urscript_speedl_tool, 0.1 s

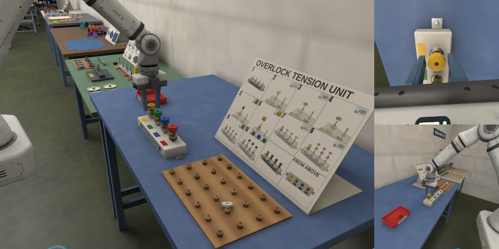R -133 413 995, -1 100 0, 85 1 52, 38. Camera 497, 0 44 90, 100 1 0

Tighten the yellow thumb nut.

speedl(in_tool([0.000, 0.000, 0.000, 0.00, 0.00, 0.00]), a=5)
rq_move(218)
